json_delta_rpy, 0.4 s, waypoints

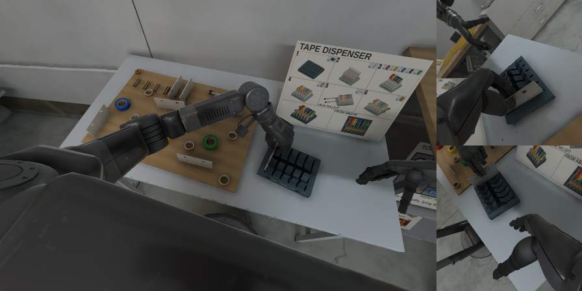R 333 -358 139, -71 27 -65, 68 53 -51, 96, tips 15 -12 123, 21 106 124, 4 106 125, -13 107 122, -28 104 102. L 409 -65 87, 3 -8 -100, 21 97 -8, 0, tips 15 -39 124, 23 -53 125, 6 -53 126, -10 -43 56, -22 -42 51. Base. Head 19 61. Camera 58 18 673, 45 16 -88, 32 -95 -1

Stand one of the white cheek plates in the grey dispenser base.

{"right": {"position": {"x": 0.0, "y": -0.2, "z": -0.1}, "rotation": {"roll": 0.0, "pitch": -0.1, "yaw": 0.0}, "thumb": {"thumb_x": -0.1, "thumb_y": 0.1, "thumb_z": 0.0}, "index": {"index_x": 0.0, "index_y": -0.1, "index_z": 0.0}, "middle": {"middle_x": 0.0, "middle_y": -0.1, "middle_z": 0.0}, "ring": {"ring_x": 0.0, "ring_y": -0.1, "ring_z": 0.0}, "little": {"little_x": 0.0, "little_y": -0.1, "little_z": 0.1}}, "left": {"position": {"x": -2.0, "y": -1.9, "z": -0.7}, "rotation": {"roll": -2.3, "pitch": -3.5, "yaw": 1.8}, "thumb": {"thumb_x": 0.4, "thumb_y": -14.1, "thumb_z": -5.0}, "index": {"index_x": -1.6, "index_y": 7.1, "index_z": -2.8}, "middle": {"middle_x": -0.6, "middle_y": 7.6, "middle_z": -4.2}, "ring": {"ring_x": -0.1, "ring_y": -0.2, "ring_z": -0.1}, "little": {"little_x": 0.7, "little_y": 0.0, "little_z": 0.7}}, "base": {"forward": 0.1, "left": 0.1, "turn_left": 0.0}}
